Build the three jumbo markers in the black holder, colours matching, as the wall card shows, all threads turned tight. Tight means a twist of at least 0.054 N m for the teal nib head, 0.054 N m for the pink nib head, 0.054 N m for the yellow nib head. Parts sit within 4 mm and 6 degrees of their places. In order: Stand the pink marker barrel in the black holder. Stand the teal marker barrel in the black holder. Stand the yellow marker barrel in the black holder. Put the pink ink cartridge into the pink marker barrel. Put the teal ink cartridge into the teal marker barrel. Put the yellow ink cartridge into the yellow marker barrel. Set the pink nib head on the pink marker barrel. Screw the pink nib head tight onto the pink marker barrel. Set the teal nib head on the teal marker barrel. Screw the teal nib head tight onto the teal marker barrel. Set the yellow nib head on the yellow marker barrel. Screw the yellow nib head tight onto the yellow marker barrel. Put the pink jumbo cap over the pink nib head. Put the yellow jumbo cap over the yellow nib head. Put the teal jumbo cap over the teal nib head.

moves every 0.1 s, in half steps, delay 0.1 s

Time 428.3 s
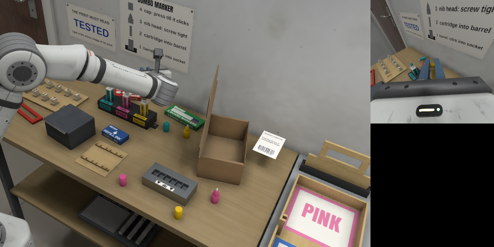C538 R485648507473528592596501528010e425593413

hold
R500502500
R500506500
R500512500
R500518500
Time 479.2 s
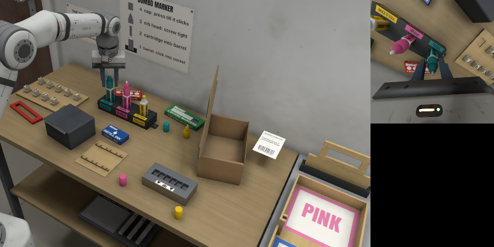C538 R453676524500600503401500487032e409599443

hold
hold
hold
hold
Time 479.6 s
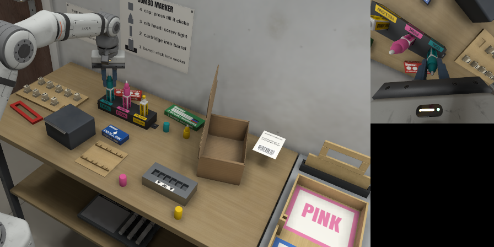C538 R452676524500600503401500486022e408599443

hold
R502498499499522498493
R502498499499560498504
R502500499500592500500
R502500499500608500500
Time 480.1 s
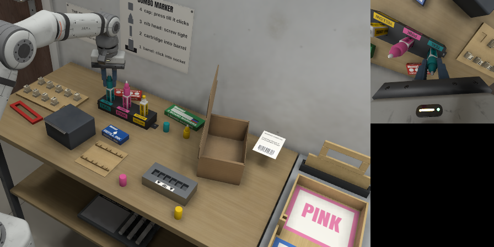C538 R453676524501600502401500513022e408599443

R500500500500614500500
R500500500500618500500
R500500500500618500500
R500500500500618500500
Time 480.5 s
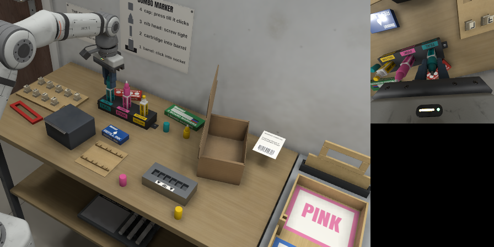C538 R453676524502600501450500587022e408599443

R500500500500618500500
R500500500500618500500
R498500501502618499500
R498500501502618499500
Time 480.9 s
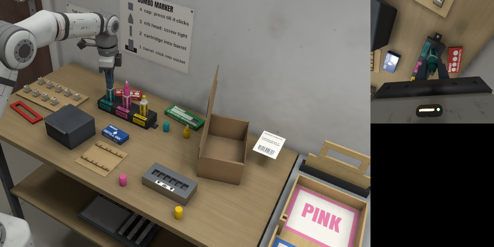C538 R453676524502600499520500598022e408600444

R498500501502618499500
R500500500502618499500
R501500502502618499500
R501500502502618499500
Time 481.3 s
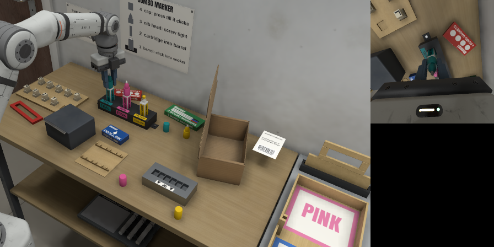C538 R453676524502600498586499551022e408600444

R501500502502612499500
R500498500502602499500
R500498500502576499510
R500498500502538499500
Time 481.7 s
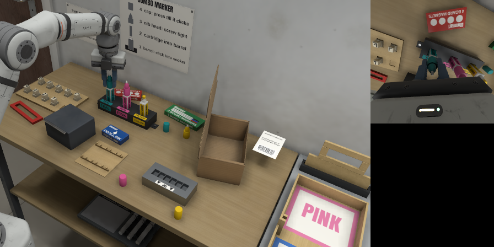C538 R453677524500600498597500478022e409601444

hold
hold
R501498502
R500500500500500500500
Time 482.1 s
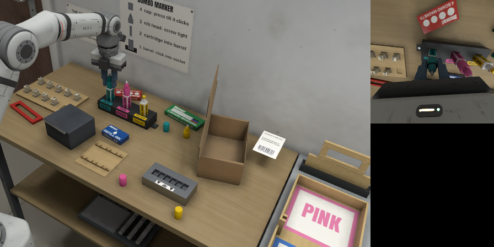C538 R453676524500600499595500469032e409600444

R500500500500480500500
R500500500500442500500
R500500500500408500500
R500500500500390500500
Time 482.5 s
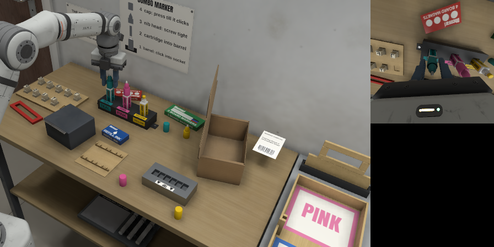C538 R453676524500600499600500494032e409601444

R500500500500384500500
R500500500500382500500
R500500500500382500500
R500498500500382500500
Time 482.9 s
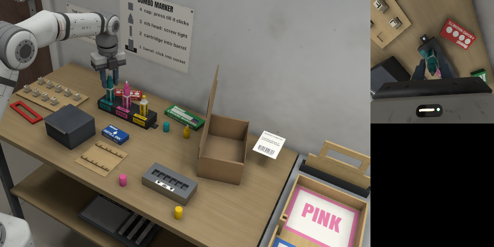C538 R453677524502600499565499576032e408600444

R500498500500382500500
R500500500500382500500
R500500500500382500500
R502500499500382500500
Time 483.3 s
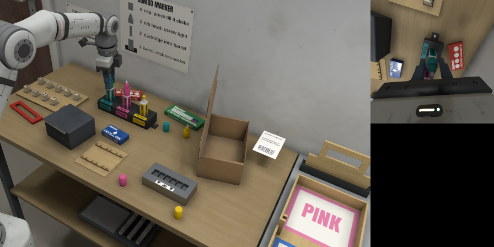C538 R453676524503600501487499599032e408599443

R500500500500382500500
R500500500498382501500
R500500500500382500500
R500500500500384500500
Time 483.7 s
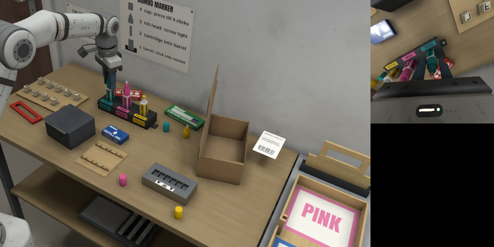C538 R453676524502600502424500565032e408599443

R499500498500388500500
R498498501500398500500
R500500500500426500500
R500500500500462500500
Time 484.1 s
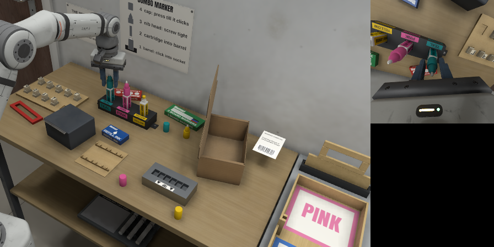C538 R453676524500600503400501491032e408599443

hold
hold
R500498500500502500484
hold
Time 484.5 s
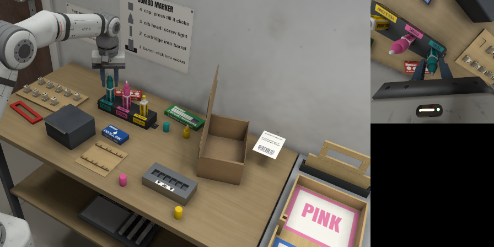C538 R453677524500600503401501486032e408599443

hold
hold
R499500498500520500500
R499500498500558500493
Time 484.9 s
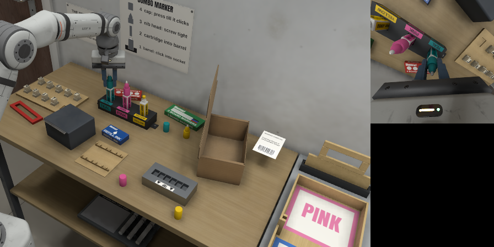C538 R453676524500600503401500488022e408599443

R500500500500592500504
R500500500498608501500
R500500500500614500500
R500500500500618500500
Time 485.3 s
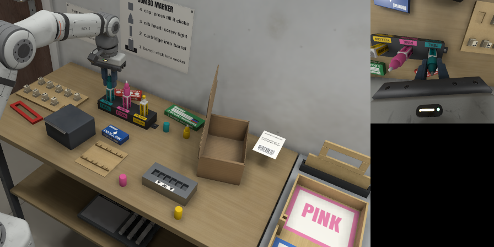C538 R453676524502600502413501550022e408599443

R499500498500618500500
R500500500501618502500
R500500500502618501500
R500500500502618499500
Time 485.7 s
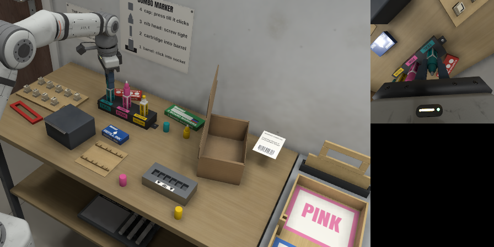C538 R453676524503600500479500598022e408600444

R498500501500618500500
R498500501500618500500
R500500500502618499500
R500500500502618499500
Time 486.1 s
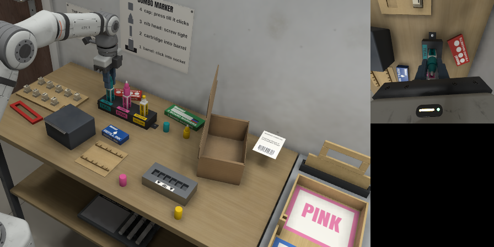C538 R453677524502600498558500581022e408600444

R500500500502618499500
R501500502502618499500
R501500502502612499500
R501500502502604499500
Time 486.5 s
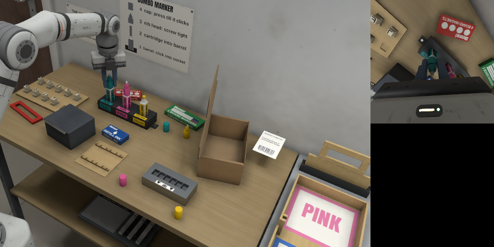C538 R452677524500600499600500503023e409601445

R500500500500576500500
R500500500500538500500
R500500500500512500500
hold
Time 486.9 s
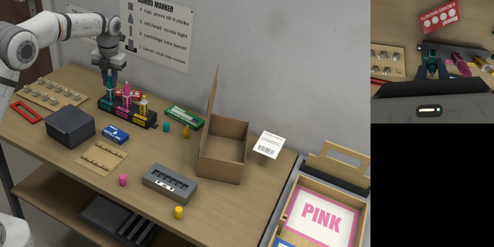C538 R453677524500600499595500469022e409601445

hold
R499500498500502500516
hold
hold
R500500500
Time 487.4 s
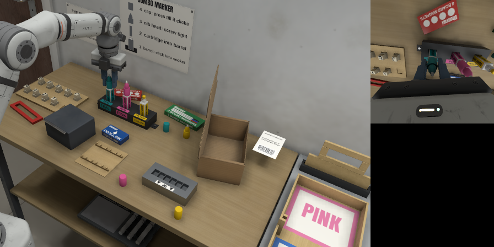C538 R452677524500600499595500469034e409601444

hold
hold
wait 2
R500488500
R500472500
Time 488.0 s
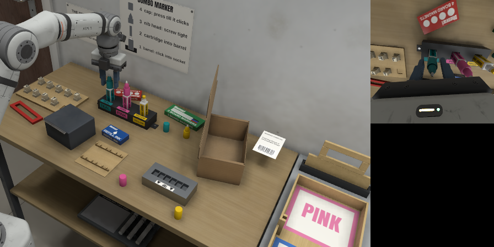C538 R453675524500600499595500468038e409601444

R501444498500496500500
R507424496500488500504
R528418487500476500500
R551428474500462500500
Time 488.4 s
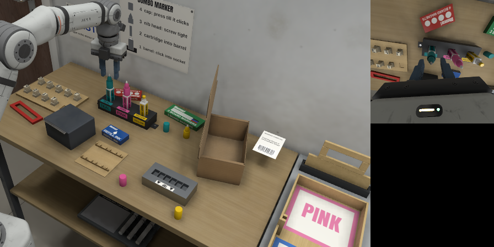C538 R455662523500600499597500477039e409599443

R580452459500448500500
R598476450500436500500
R608498445500428500500
R606508446500424500500
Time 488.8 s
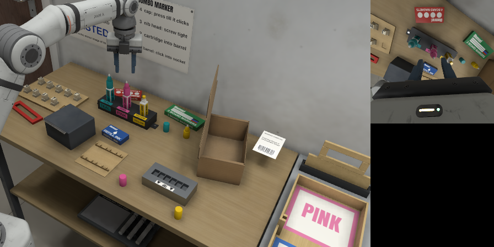C538 R473656513501600499598500519042e417601440

R604512446499420498500
R604518448499418498500
R603524451500418500500
R602528449500418500500
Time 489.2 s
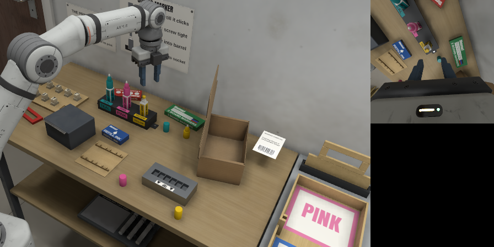C538 R494660502502600499572499569042e428605437

R600532449499420498500
R600540449499424498500
R595554453500430500500
R586566457500436500500
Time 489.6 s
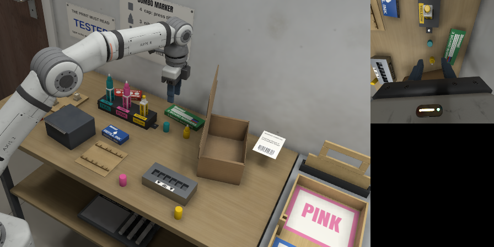C538 R515668492502600500527499596042e440614435

R560572470499448498500
R535570483499464498500
R513558493500480500500
R505538497500490500500
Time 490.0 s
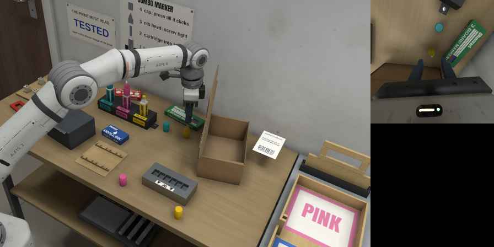C538 R524682487502600500499500600042e446619435

R501518498
R500506500
hold
hold
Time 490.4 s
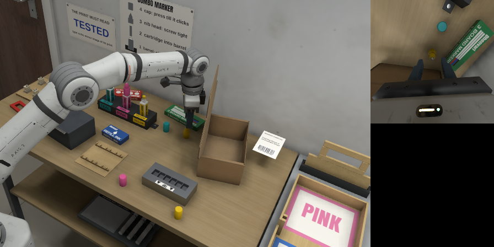C538 R524685487502600500498500600042e446619435

hold
R500512500
R500526500
R498540501
R498546501
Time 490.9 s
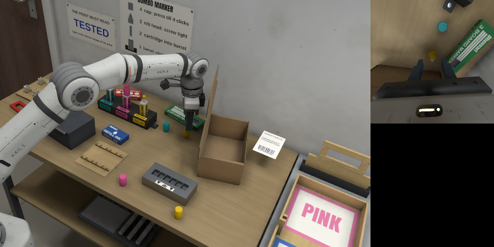C538 R524689487502600500498500600042e446620435

R500544500
R500538500
R500528500
R499520498
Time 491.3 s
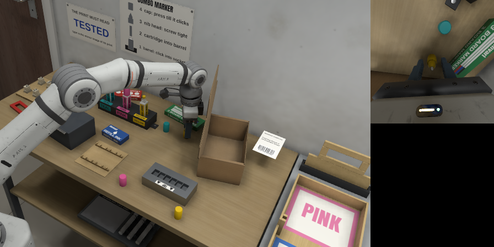C538 R524697487502600500498500600042e447621436

R500510500
R500504500
hold
R500500500500500500460
